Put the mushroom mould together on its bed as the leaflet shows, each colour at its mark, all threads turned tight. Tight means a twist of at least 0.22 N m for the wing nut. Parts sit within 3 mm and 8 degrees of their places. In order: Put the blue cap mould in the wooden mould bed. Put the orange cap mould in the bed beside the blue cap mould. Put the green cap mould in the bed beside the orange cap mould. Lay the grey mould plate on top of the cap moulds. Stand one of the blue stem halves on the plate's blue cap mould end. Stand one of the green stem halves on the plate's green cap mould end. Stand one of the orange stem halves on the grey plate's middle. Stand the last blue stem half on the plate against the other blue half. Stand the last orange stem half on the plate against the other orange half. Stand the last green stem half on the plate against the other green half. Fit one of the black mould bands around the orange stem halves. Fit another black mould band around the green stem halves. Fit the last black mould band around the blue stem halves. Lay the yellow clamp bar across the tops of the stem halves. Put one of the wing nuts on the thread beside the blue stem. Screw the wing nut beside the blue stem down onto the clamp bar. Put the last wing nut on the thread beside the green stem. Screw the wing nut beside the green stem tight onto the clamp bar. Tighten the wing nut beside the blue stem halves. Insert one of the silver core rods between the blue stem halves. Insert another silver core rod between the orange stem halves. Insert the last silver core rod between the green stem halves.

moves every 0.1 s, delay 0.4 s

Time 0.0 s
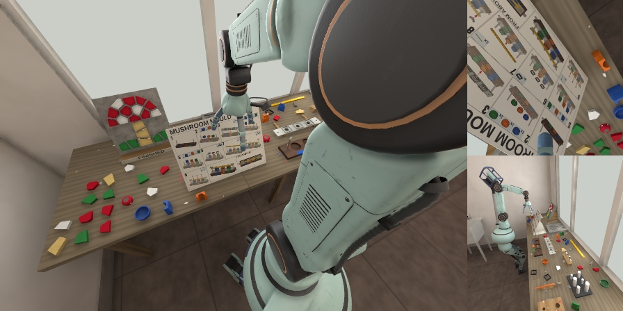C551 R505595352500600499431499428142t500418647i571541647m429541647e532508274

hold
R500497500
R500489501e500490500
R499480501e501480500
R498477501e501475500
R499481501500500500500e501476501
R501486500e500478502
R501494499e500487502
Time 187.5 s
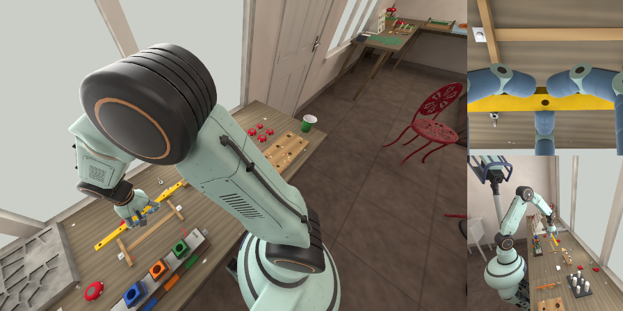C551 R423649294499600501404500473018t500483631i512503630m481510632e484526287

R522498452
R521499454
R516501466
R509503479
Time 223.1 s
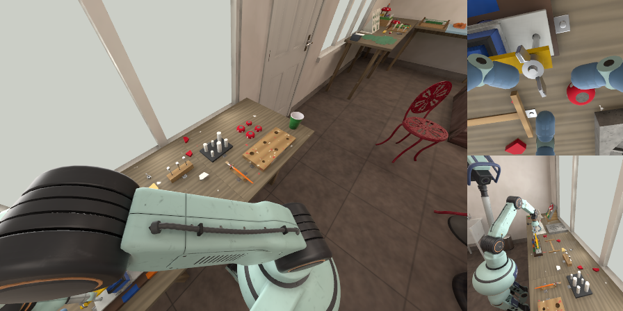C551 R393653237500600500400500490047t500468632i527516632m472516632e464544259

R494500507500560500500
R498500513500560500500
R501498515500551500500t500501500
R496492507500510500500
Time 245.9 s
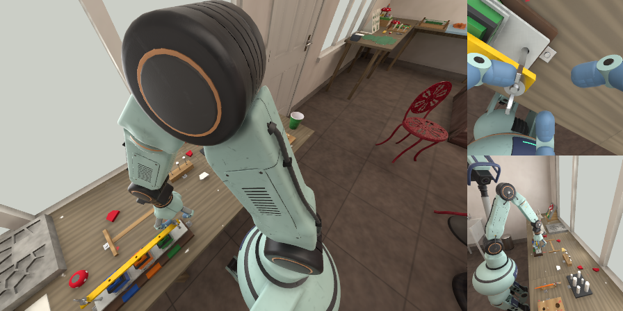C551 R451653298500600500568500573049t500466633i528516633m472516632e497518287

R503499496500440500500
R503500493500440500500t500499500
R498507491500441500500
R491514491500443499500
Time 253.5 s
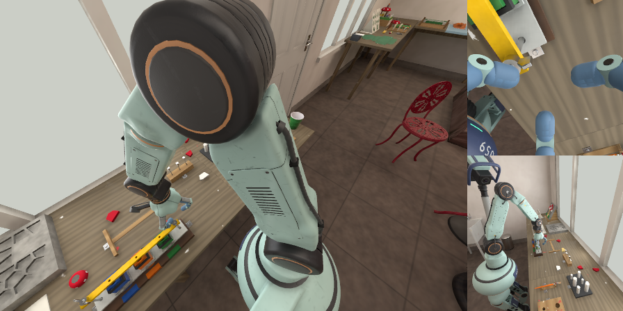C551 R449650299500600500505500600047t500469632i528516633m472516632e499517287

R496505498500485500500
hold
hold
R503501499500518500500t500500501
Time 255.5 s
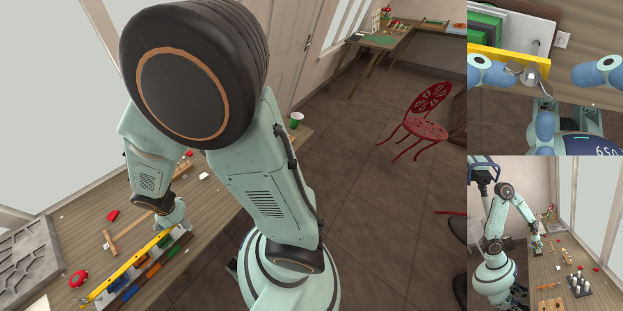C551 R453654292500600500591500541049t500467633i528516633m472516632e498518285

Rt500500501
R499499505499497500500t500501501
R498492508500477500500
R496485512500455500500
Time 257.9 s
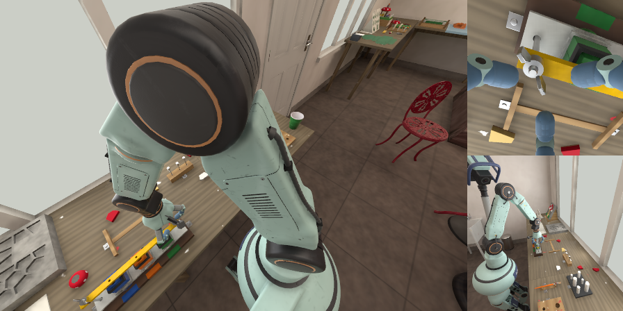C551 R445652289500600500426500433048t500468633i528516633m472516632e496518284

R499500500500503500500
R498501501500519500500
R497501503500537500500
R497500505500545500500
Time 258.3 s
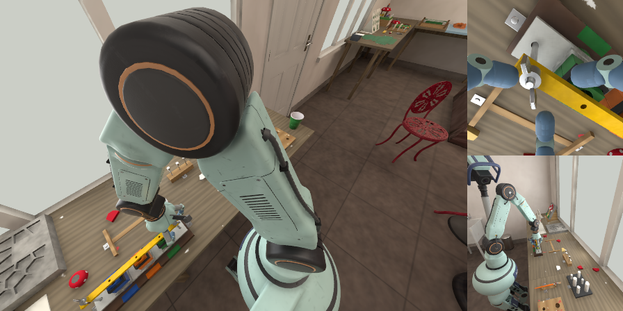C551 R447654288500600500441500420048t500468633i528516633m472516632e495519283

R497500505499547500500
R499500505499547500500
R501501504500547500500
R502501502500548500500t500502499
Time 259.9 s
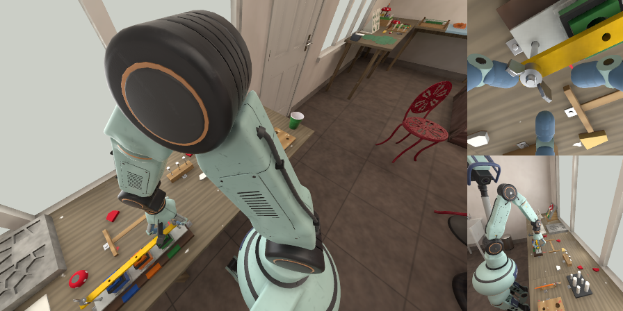C551 R445654292500600499402500520048t500468633i528516633m472516632e494520285

R478477474500485500500
R466481461500486500500t500506498
R460492454500485499500t500502499
R458499454499483499500t500500499
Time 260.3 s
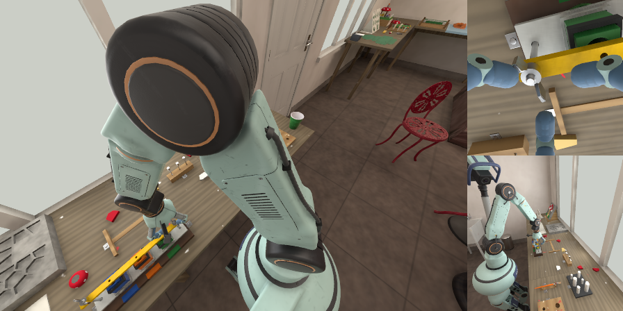C551 R445652290500600501400500492049t500466634i528516633m472516632e496519284

R458500456499482500500
R458500455499482501500
R458500454500482501500
R459500455500483500500
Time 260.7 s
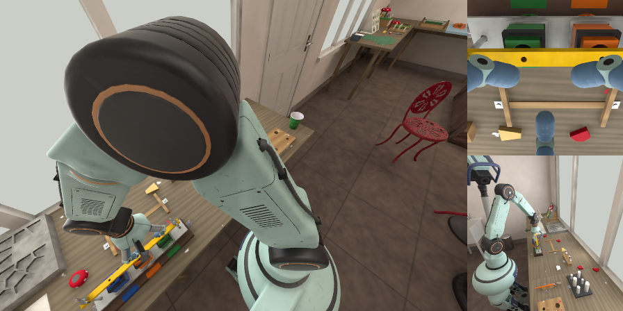C551 R431645273500600501405500469048t500468633i528516633m472516632e493520278

R459500456499483500500
R462501459499484501500
R468503465499486501500
R477509475500490501500
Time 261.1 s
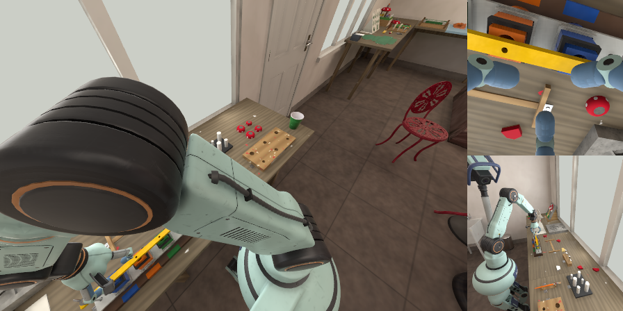C551 R413645253500600501417501445048t500468632i528516633m472516632e480527269

R486515486500494501500
R494519493
R498519498
R500512501
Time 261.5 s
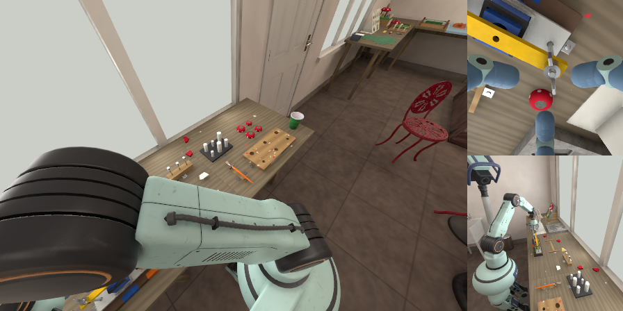C551 R398646237500600500431501427048t500468632i528516633m472516632e470538260

hold
hold
hold
R499500502500518500500
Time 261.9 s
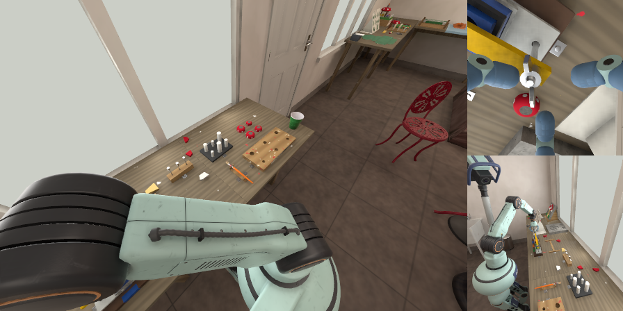C551 R395654234500600500434500425048t500468632i528516633m472516632e465544257

R498499504499537500500
R498499505499544500500
R498500505500544500500
R499500505500545500500
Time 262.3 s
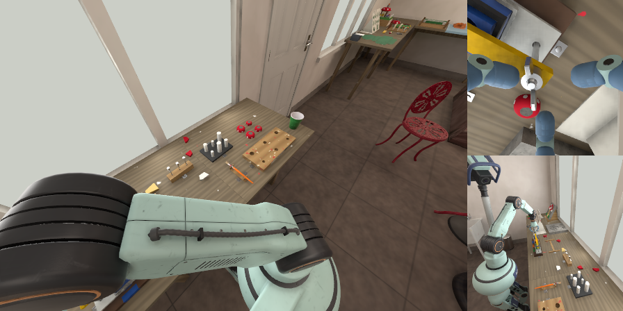C551 R395654234500600500431500427048t500468632i528516633m472516632e465544257

R500500504499544500500
R501500503499545500500
R501500503500545500500
R501500503500545500500
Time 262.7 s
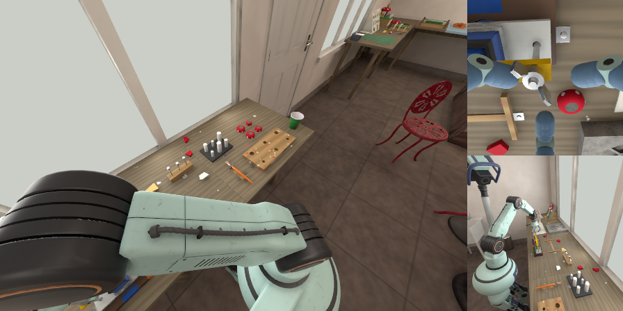C551 R394654236500600500401500485048t500468632i528516633m472516632e464544258

R502500503500545500500
R502500502500546500500
R502500501500545500500
R503500501500546500500
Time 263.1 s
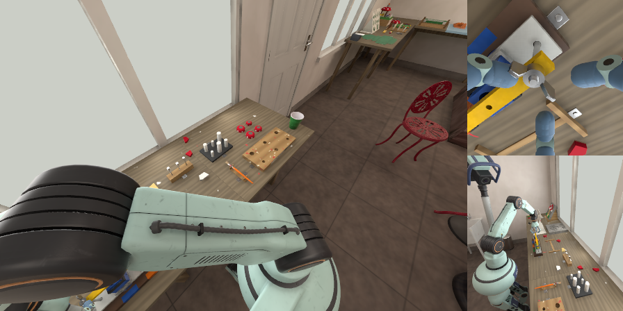C551 R395654238500600500413500549048t500467633i528516633m472516632e464544259

R503500500500545500500
R502500500500545501500t500502499
R501500500500545501500
R501500499500546500500t500503499
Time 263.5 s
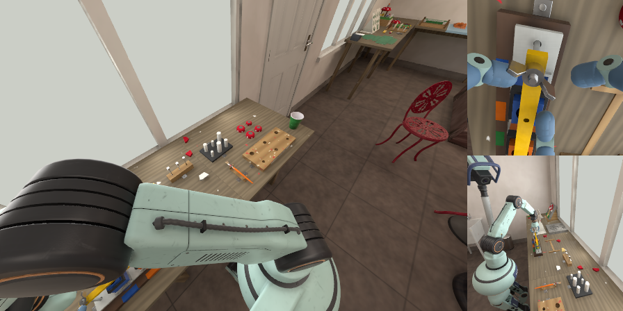C551 R397654240500600500462500593049t500467633i528516633m472516632e465543260

R501500499499546500500
R501500499499547500500
R501500500500544500500t500503500
R499500502500527500500
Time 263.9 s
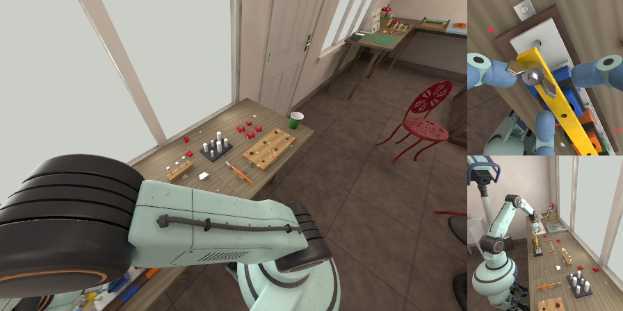C551 R399654240500600500527500596049t500466633i528516633m472516632e467541260

R498500504500511500500
Rt500504500
hold
Rt500504500
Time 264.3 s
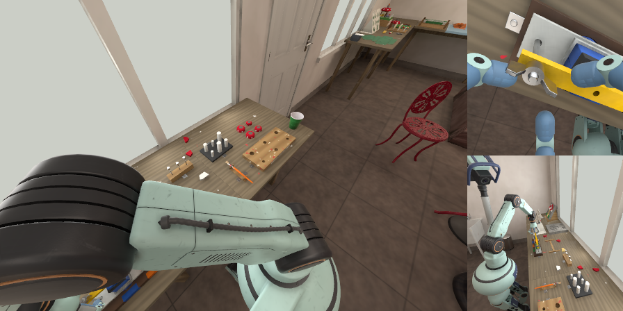C551 R401654238500600501578500562049t500467633i528516633m472516632e468540260

R497499506499499500500t500504500
R494493508499479500500
R491486511500456500500t500504500
R487487513500444500500
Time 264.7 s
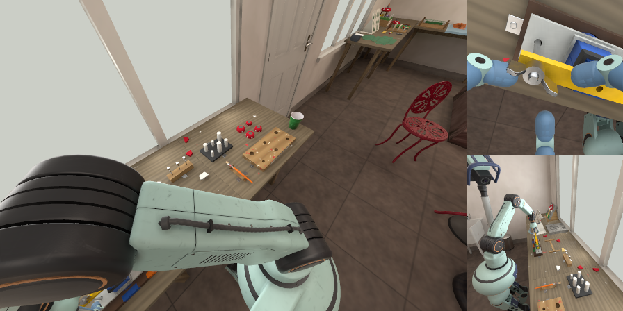C551 R401654238500600501580500559048t500467634i528516633m472516632e468540260

R485493512500441500500t500504499
R484497509500440500500t500504499
R484498506500441501500
R485499503500439501500
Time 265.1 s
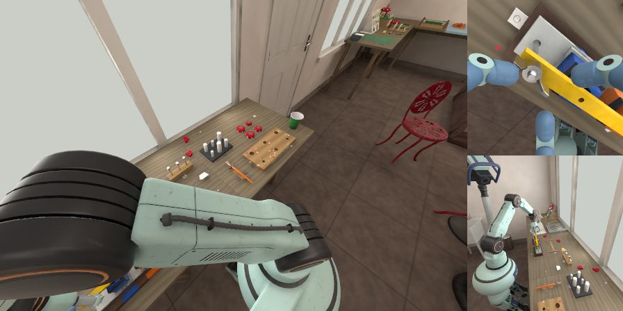C551 R399651240500600500548500588048t500467636i528516633m472516632e468539260

R487500500500439501500t500507497
R490500496500440500500t500504497
R493500492501441500500t500499498
R496500489501440501500t500497498
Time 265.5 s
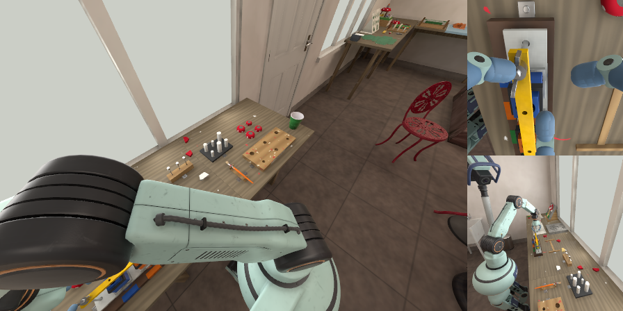C551 R393650242500600500462500592050t500464638i528516633m472516632e466542261

R499500489500440500500
R503500489500441500500
R507500490500441500500
R510500491500441500500
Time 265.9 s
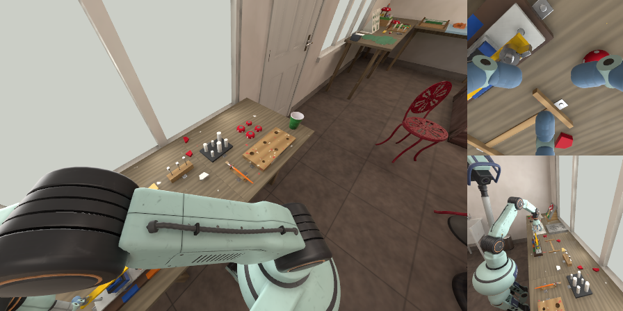C551 R389650240500600500404500527047t500470634i528516633m472516632e463546260

R513501493501440500500
R514508494501440500500
R514514495500444500500
R509511497500464500500
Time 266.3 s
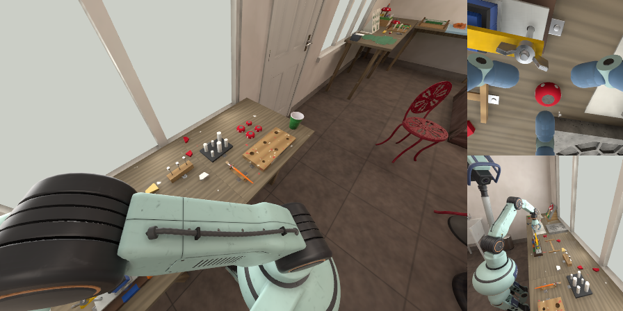C551 R391650235500600500418500443048t500468633i528516633m472516632e464546258

R504504499500485500500
hold
hold
hold
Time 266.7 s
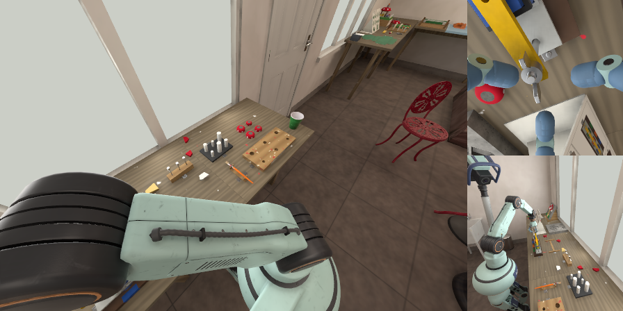C551 R397654233500600500488500401048t500468633i528516633m472516632e465543256

hold
R497500500500519500500
R495501501500538500500
R495501502500544500500
R496500503500544500500
R496500503499544500500
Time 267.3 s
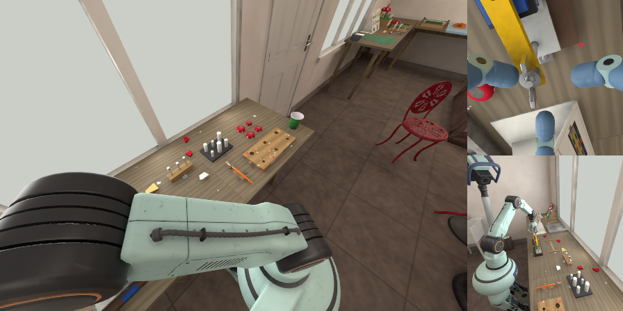C551 R397654233500600500494500400048t500468633i528516633m472516632e466543256

R498500502499544500500t500501499
R500500501500545500500
R502500500500543500500
R502500498500534500500
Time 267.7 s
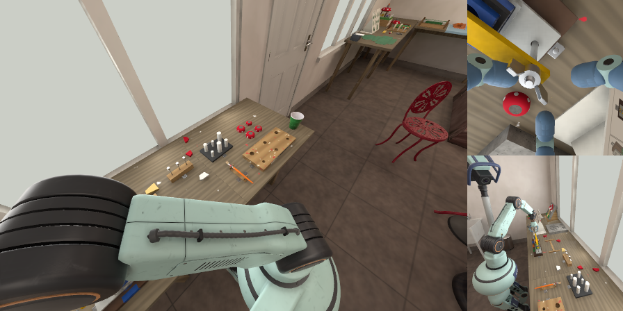C551 R395654233500600500438500422048t500467633i528516633m472516632e465545256

R502500496500523500500
R500500497500491500500
hold
hold
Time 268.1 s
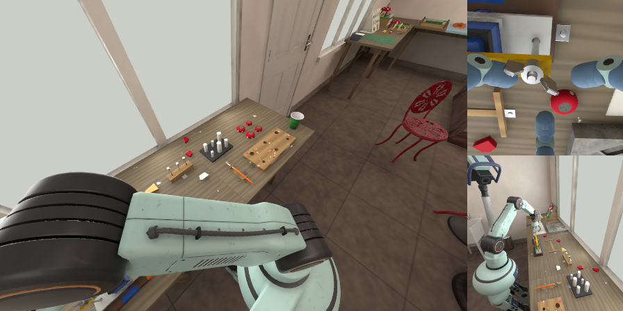C551 R394654236500600500403500474048t500467633i528516633m472516632e464545257

hold
hold
R501499497501497500500t500511500i491495500m509495500
R502499496501493500500t500505499i493496497m507496497
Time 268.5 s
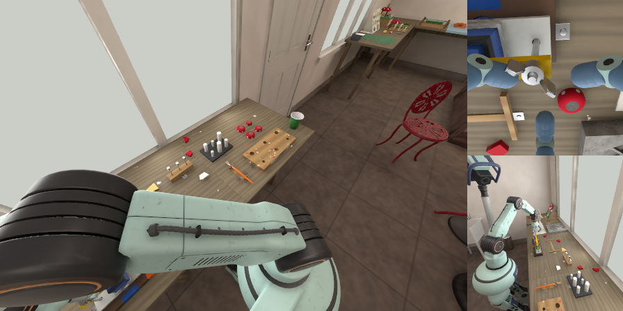C551 R393654237500600500403500476048t500468633i528516633m472516632e464545258

R502498495500488500500t500512494i484491490m516491491
R502497494500484500500t500522486i475486480m525486481
R502490494500484500500t500523486i477487482m523487482
R503482497500487501500t500518491i485492492m515491491
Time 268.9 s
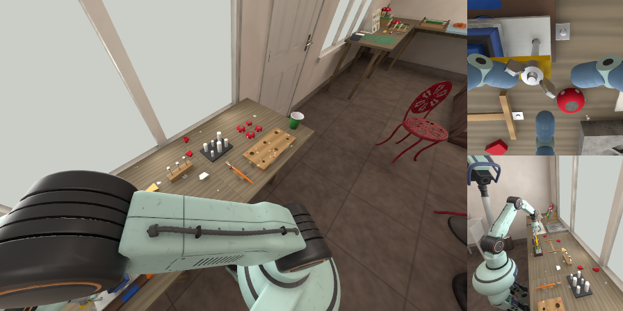C551 R394654237500600500403500475045t500469633i526515633m474515632e464545258

R506477514t500490507i512509512m489508510
R509476534500501500500t500489508m488509511
R512484548500505499500t500489507
R513495552500506499500
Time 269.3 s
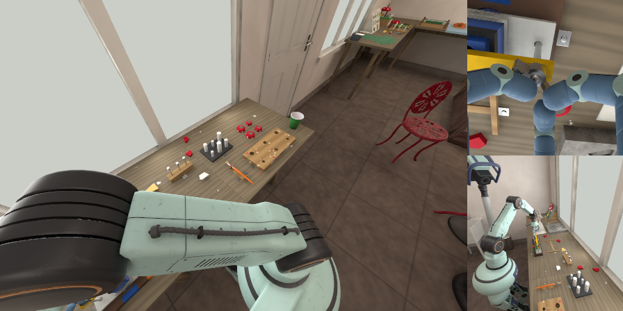C551 R395652235500600500410500456002t500488624i507502620m492502621e465544257

R513501553501506500500m498501501
R513502553501507500500
R514502554500507499500
R514503555500507499500
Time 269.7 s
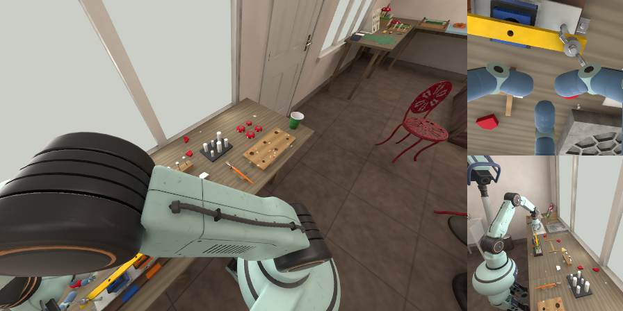C551 R398643248499600500411499454024t500479631i517509631m483510632e471536264

R513503555501507500500
R513503555501506500500
R514502554501506500500
R514502554501507500500
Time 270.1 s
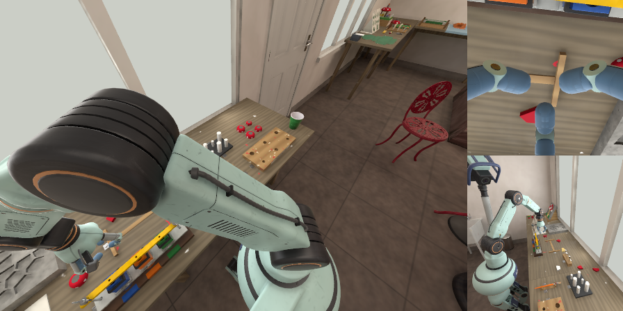C551 R404644271500600500407500463028t500478632i519511632m481511633e475532275

R514503555501507500500
R513503554500506500500
R513503554500507499500
R514503554501507499500
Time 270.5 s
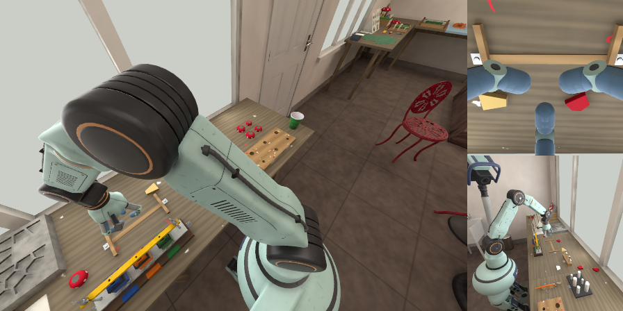C551 R409645295500600500404500473028t500478632i519511632m481511633e479531286

R514502555501507500500
R514502554501507500500
R513503552501506500500
R512503549501506500500
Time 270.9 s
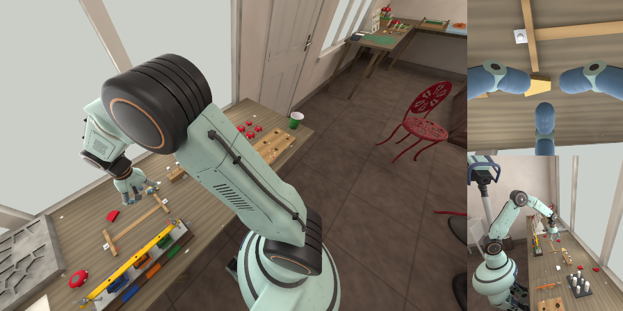C551 R415646319500600499401500483028t500478632i519511632m481511633e481532296

R510502540501505500500
R507501528500503500500
R503501514500502500500
hold
